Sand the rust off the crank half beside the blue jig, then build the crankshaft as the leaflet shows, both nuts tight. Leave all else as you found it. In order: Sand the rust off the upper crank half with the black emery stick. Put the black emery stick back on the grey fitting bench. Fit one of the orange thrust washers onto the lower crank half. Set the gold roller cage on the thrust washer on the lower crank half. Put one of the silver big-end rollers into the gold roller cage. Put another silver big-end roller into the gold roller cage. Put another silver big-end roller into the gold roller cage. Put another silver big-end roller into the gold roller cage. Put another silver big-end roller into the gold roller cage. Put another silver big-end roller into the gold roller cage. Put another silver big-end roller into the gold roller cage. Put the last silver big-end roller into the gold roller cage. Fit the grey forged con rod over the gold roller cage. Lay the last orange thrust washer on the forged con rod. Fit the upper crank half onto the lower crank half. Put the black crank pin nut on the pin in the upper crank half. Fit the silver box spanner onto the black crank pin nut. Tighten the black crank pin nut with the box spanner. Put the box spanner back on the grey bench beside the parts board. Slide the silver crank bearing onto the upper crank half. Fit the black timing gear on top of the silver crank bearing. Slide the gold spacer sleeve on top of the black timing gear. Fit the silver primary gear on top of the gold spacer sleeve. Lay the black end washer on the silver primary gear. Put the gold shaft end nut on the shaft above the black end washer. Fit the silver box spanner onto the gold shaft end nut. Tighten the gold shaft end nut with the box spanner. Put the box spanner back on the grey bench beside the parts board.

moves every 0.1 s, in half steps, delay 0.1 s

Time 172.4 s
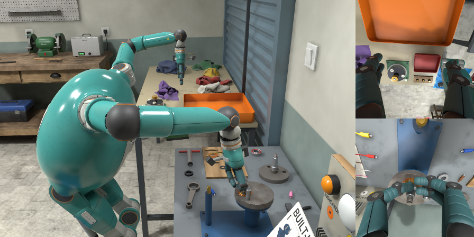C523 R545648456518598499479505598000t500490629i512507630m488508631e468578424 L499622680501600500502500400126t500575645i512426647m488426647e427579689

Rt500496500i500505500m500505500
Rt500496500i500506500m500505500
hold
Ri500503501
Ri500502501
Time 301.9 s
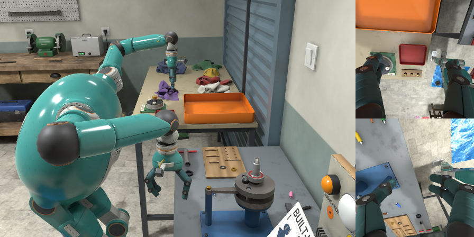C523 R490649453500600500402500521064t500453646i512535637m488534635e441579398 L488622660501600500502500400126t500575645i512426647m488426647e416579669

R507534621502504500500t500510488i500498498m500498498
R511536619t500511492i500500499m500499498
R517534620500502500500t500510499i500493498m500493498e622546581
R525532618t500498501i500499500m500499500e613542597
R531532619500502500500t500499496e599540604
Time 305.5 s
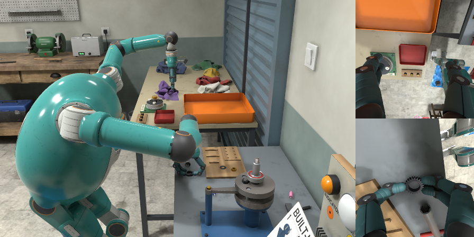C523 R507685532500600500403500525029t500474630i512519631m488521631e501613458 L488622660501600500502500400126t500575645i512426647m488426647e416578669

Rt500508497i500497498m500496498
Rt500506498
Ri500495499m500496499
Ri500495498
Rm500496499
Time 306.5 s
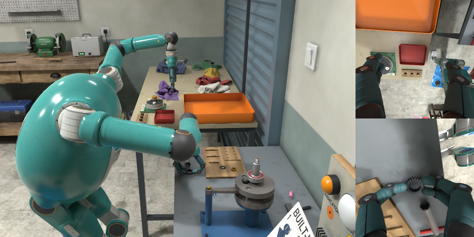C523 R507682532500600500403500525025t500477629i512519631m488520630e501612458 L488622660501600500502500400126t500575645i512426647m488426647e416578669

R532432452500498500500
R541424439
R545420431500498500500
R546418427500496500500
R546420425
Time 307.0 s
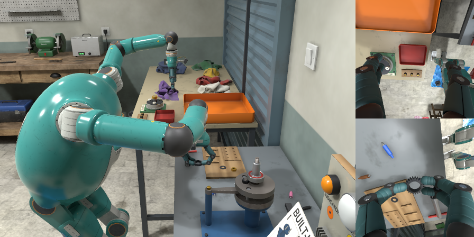C523 R517662516501600500403501523025t500477629i512519631m488520630e498601446 L488622660501600500502500400126t500575645i512426647m488426647e416578669

R548422425500498500500
R550424425500496500500
R550424423
R550426421498496500500
R550428419
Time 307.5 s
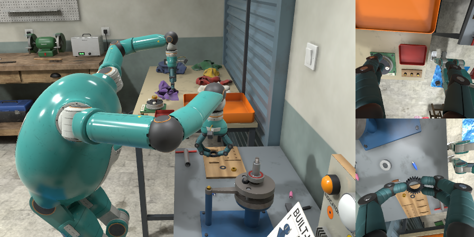C523 R530641496501600501402500520025t500477629i512519631m488520630e491590433 L488622660501600500502500400126t500575645i512426647m488426647e416578669

R552432418500496500500e481466481
R554434418
R552440420
R548450423498498500500
R545462429
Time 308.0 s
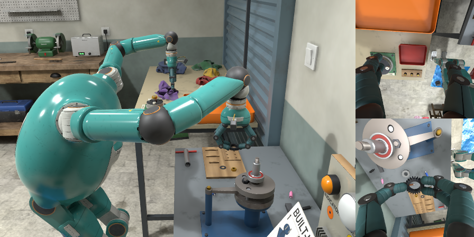C523 R544624473500600501402500518025t500477629i512519631m488520630e487583428 L488622660501600500502500400126t500575645i512426647m488426647e416579669

R541472437498498498500
R532484448
R521494465
R513500481
hold
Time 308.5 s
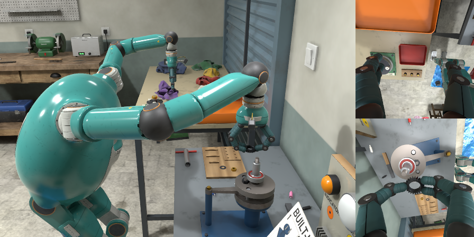C523 R553618460500600500401500516025t500477629i512519631m488520630e487581429 L488622660501600500502500400126t500575645i512426647m488426647e416579669

hold
hold
hold
R507500492
R513504483500500502500
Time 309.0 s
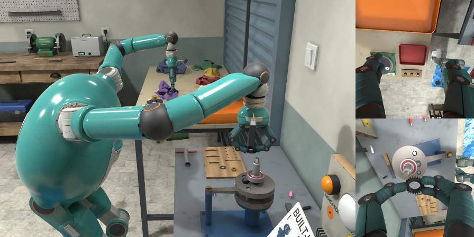C523 R553618459501600500401501516025t500477629i512519631m488520630e487581430 L488622660501600500502500400126t500575645i512426647m488426647e416579669

R518508479
R517512481
R511518489
R504524496
R500522498
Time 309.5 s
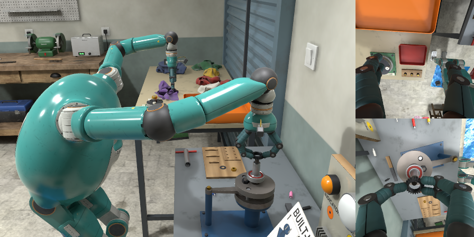C523 R557622455500600500401500516025t500477629i512519631m488520630e489582431 L488622660501600500502500400126t500575645i512426647m488426647e416579669

R500516500
R500508500
hold
R500500500500500502500
hold
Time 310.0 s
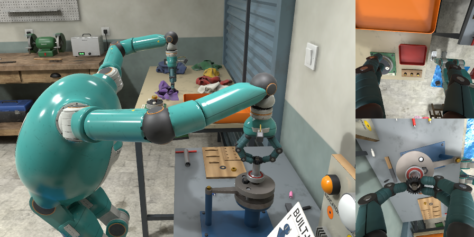C523 R557625455500600500401500516025t500477629i512519631m488520630e489583430 L488622660501600500502500400126t500575645i512426647m488426647e416579669

hold
hold
R498502500
R498504502
R500508500
R500510500
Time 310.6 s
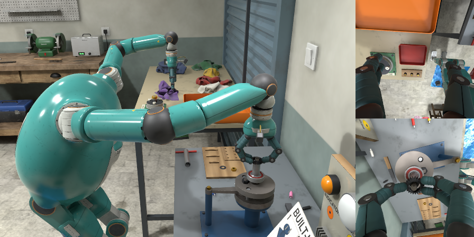C523 R557625455499600500401499516025t500477629i512519631m488520630e489584431 L488622660501600500502500400126t500575645i512426647m488426647e416579669

R500512500
R498512500
R498512500
R500510500
R500512500
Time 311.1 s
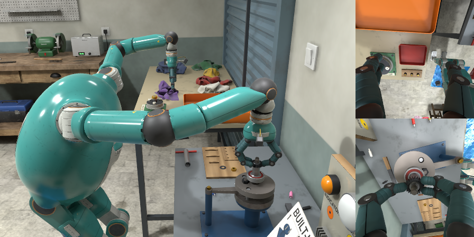C523 R557628455499600500401499516025t500477629i512519630m488520630e489585430 L488622660501600500502500400126t500575645i512426647m488426647e416579669

R498512500
R498510500
R500510500
R500512500
R498512500
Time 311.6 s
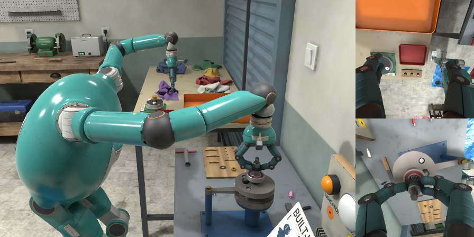C523 R557632455499600500401499516025t500477629i512519630m488520630e489586429 L488622660501600500502500400126t500575645i512426647m488426647e416579669

R498510498
R500510500
R500510500
R498510500
R498510500
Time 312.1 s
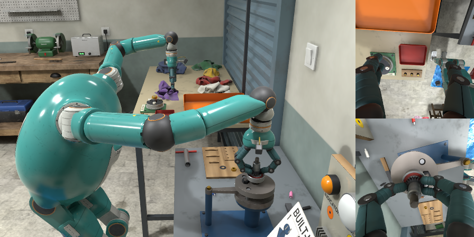C523 R557634455499600500401499516025t500477629i512519630m488520630e488588429 L488622660501600500502500400126t500575645i512426647m488426647e416579669

R500512500
R500510500
R500506500
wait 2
R500500500
hold
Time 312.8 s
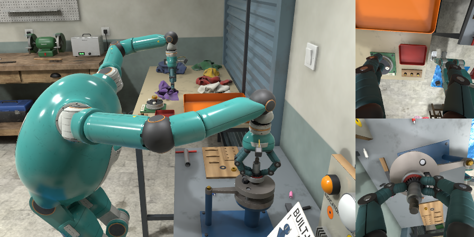C523 R557636455499600500401499516025t500477629i512518630m488519630e488589428 L488622660501600500502500400126t500575645i512426647m488426647e416579669

hold
hold
R500500500
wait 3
Rt500503499i500497499m500497500
Rt500501500i500499500m500499500
Rt500499500i500501500m500501500
Rt500498500i500502500m500502500
Rt500497500i500504500m500504500
Rt500495501i500506500m500505500
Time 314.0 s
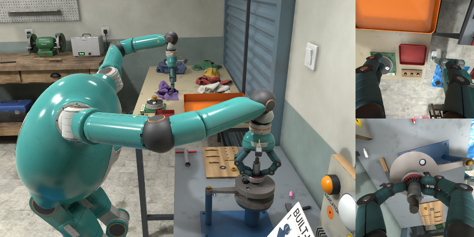C523 R557636455499600500401499516028t500475629i512520630m488521630e488589429 L488622660501600500502500400126t500575645i512426647m488426647e416579669

Rt500494501i500507500m500506500
Rt500494501
Rt500495501
hold
Rt500499500
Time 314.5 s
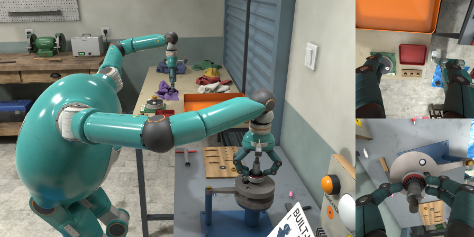C523 R557636455499600500401499516041t500469630i512527630m488527630e488588428 L488622660501600500502500400126t500575645i512426647m488426647e416579669

Rt500502499
Rt500504499i500496499m500496499
Rt500509498i500492498m500492498
R500498500t500501500i500501500m500501500
R500484500i500504501
R493472491t500497501
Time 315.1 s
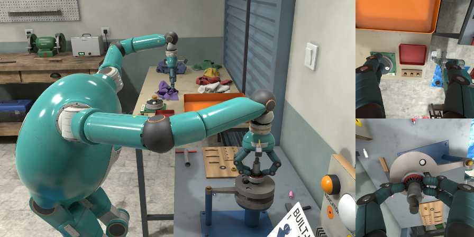C523 R557636455499600500401499516032t500474629i512523629m488523629e488589429 L488622660501600500502500400126t500575645i512426647m488426647e416579669

R473474456m500503501
R454486420
R441512401500502500500
R439536399500504500500
R441548401
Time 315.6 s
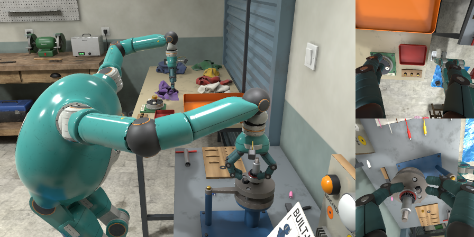C523 R548633440499600500401499517040t500471629i512528630m488528630e479587417 L488622660501600500502500400126t500575645i512426647m488426647e416579669

R443554404500504498500
R443558404
R443558405500504500500
R445560406
R445560406500504500500
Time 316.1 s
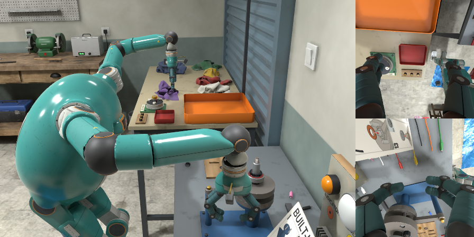C523 R532647414500600500402500520040t500471629i512528630m488528631e458588402 L488622660501600500502500400126t500575645i512426647m488426647e416579669

R445560406
R445560406500502500500
R443558405500504500500
R445552408
R455538424
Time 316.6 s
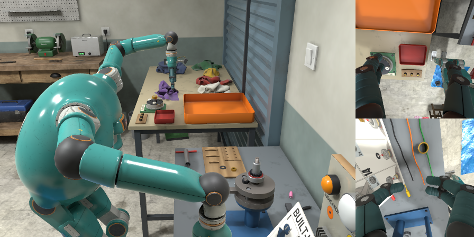C523 R516664389500600501403500523040t500471629i512528630m488528631e445587397 L488622660501600500502500400126t500575645i512426647m488426647e416579669

R468524445
R484512473
hold
hold
hold
hold
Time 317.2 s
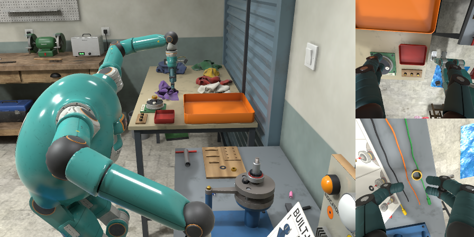C523 R509670376500600501403500524040t500471629i512528630m488528631e442587396 L488622660501600500502500400126t500575645i512426647m488426647e416579669

R498518502i500499500m500499500
R494536504
R492550505
R494552504
R496542502
